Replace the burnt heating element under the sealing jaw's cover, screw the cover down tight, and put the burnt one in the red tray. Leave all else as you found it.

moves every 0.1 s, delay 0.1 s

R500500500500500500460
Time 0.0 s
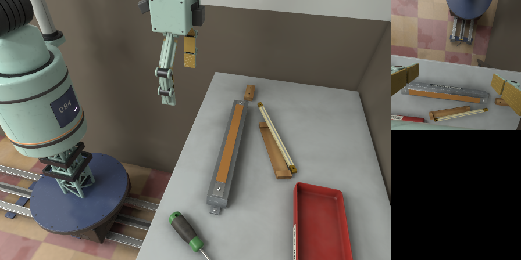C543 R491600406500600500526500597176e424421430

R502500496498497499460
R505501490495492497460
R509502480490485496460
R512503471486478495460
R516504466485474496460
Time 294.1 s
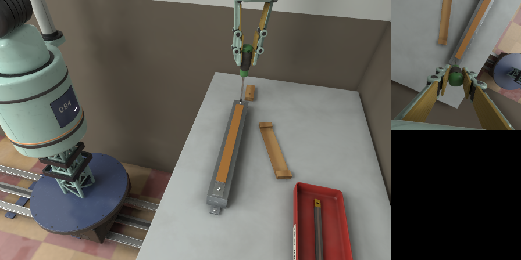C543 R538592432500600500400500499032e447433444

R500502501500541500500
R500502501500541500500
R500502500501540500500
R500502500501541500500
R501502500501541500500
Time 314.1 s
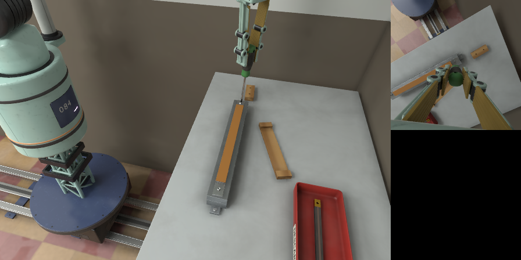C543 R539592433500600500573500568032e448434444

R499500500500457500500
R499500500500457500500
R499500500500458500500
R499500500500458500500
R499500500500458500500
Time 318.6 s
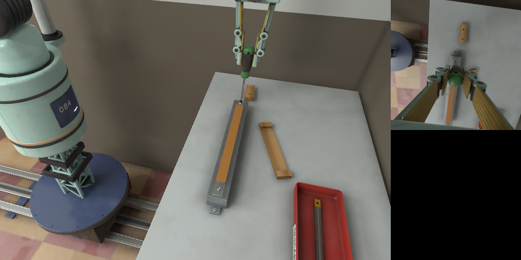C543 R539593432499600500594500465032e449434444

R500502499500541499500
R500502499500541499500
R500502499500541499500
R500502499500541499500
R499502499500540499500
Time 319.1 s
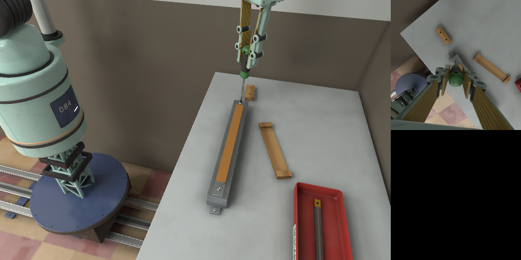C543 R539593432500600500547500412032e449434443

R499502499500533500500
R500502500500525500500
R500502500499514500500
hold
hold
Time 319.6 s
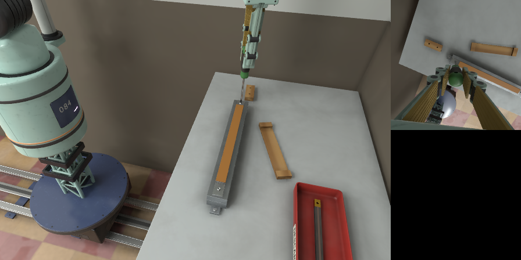C543 R539593432500600500504500400032e449434443

hold
R500500500500494500500
R500498500500485500500
R500498500500473500500
R501498501499463500500
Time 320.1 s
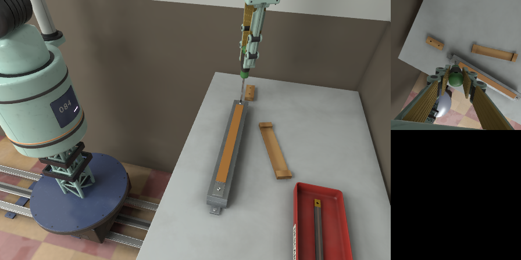C543 R539593431500600500519500402032e448434443

R501500501500459500500
R501500501500458500500
R501500500500458500500
R500499501500458500500
R500500501500457500500
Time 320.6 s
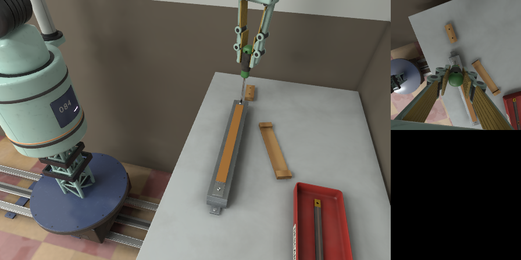C543 R540593432500600500580500440032e448434444

R500500501500457500500
R500500501500458500500
R500500501500458500500
R500500501500457500500
R500500501500457500500
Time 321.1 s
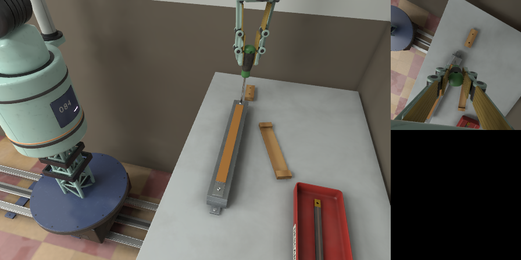C543 R539593433500600500599500514032e448434444

R500500501500458500500
R499500501500458499500
R499500500500458499500
R499500500500457500500
R500500500500458500500
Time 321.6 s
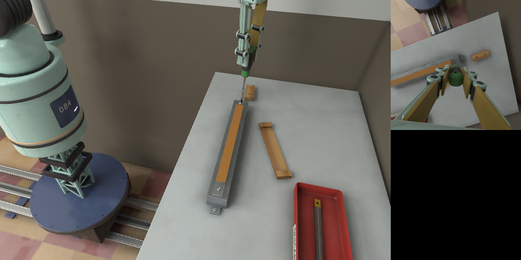C543 R539593433501600500561500579032e448433444

R499500500500458500500
R499500500500457500500
R499500500500457500500
R499500500500457500500
R499500500500458500500
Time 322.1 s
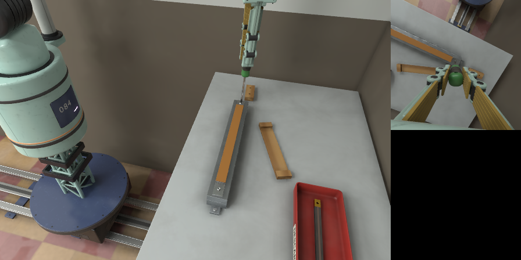C543 R539593433500600500481500598032e448433444

R499499500500458500500
R500500500500458500500
R500500499500457500500
R500500499500457500500
R499500499500458500500
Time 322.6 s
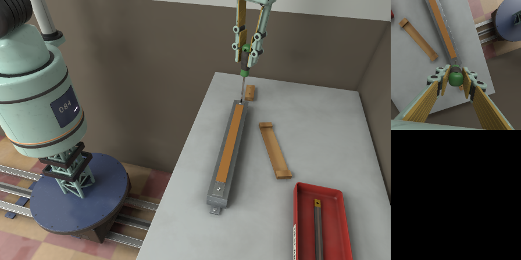C543 R538593433500600500422500563032e447433444

R499500499500458500500
R500500499500457500500
R500499499500459500500
R500499499500467500500
R500500499500477500500
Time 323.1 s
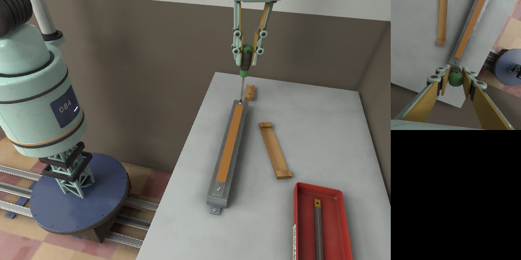C543 R538593432500600500400500493032e447433444

R501503500500491500500
R500506500500505500500
R500505501500521500500
R499504501500533500500
R500504501500540500500
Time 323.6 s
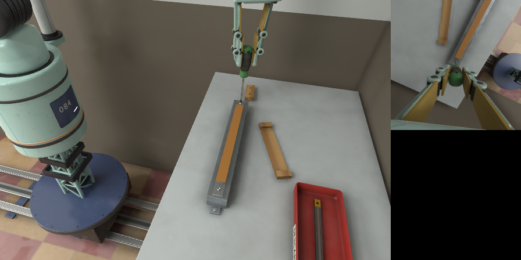C543 R538593432500600500400500499032e448434443

R500504501500541500500
R500504501500541500500
R500504501500540500500
R500504501500540500500
R500504501501541500500
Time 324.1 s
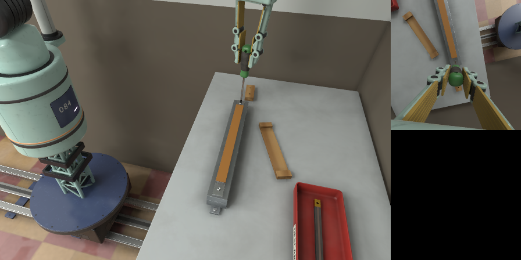C543 R538593433500600499429500570032e448434444

R501504501501541500500
R501504500501540500500
R501504501501541500500
R500504501501541500500
R500504501500541499500
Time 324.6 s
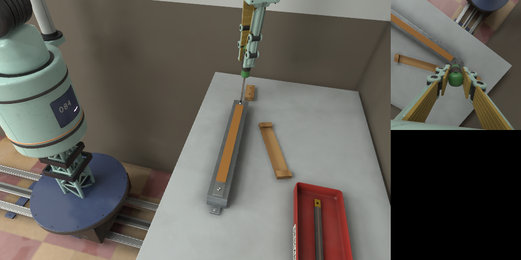C543 R539593433500600500486500599032e448434444

R500504500501540499500
R501504500501540500500
R501504500501541500500
R501504500501541500500
R500504500501540499500
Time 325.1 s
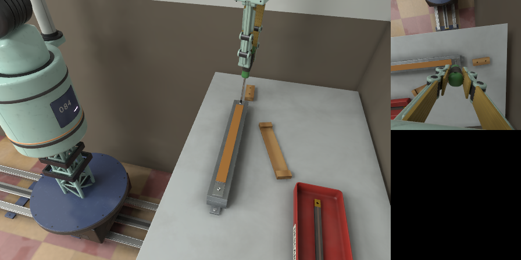C543 R539593433499600499555501583032e449434444

R500504499501540499500
R501504500501541499500
R501504499501541499500
R501504499501541499500
R501504499500541499500
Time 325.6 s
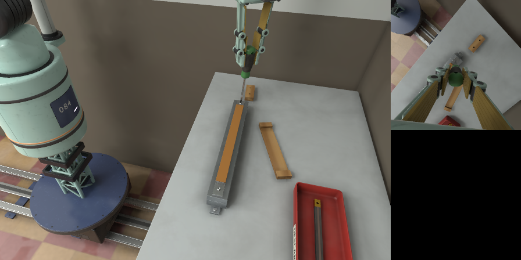C543 R539593433499600500596501527032e449434444

R500504499500541499500
R500504499500540499500
R500504499500541498500
R500504499500541499500
R500504499500540499500
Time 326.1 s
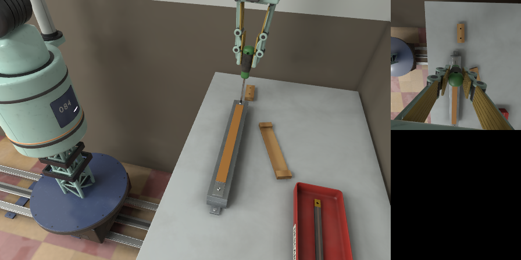C543 R539593432499600500590501457032e449434444

R500504499500534499500
R500504499500526499500
R500504500500516499500
hold
R500504500
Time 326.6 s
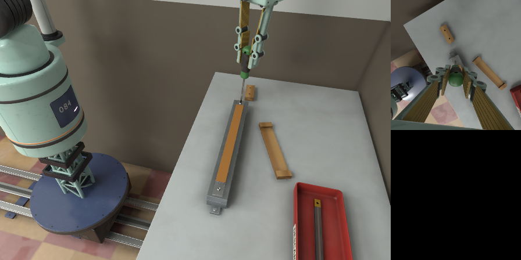C543 R539593432499600500564501423032e449434443

hold
hold
R500504500500500499500
R500503500500497499500
R500502500500492500500
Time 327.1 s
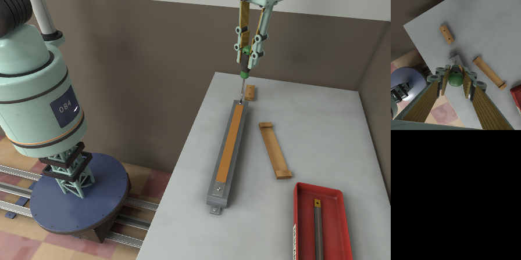C543 R539593432500600500564500424032e449434443

R500500500500488500500
R500495499499488499500
R498489497498490498500
R495485490494486495500
R491486481489478492500
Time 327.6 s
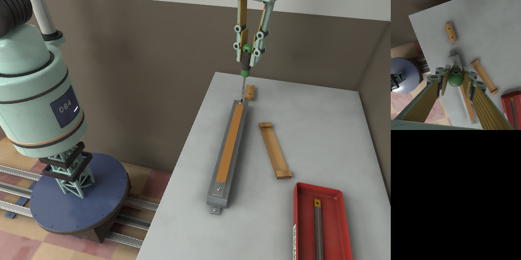C543 R539591431502600499578498437032e447433444

R488490472484468490500
R486496466480461490500
R488500464479458495500
R492500465479459500500
R496500465479461504500
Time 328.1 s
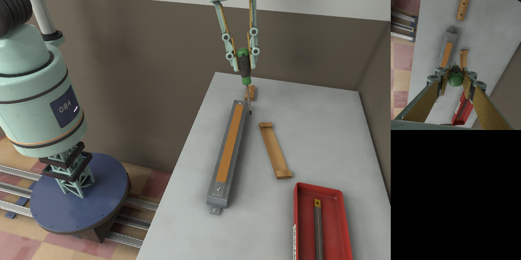C543 R533588415524595478597475500032e432424445

R498501464479462506500
R499501462478461508500
R498502461478462510500
R498501461478463511500
R497501461478464511500
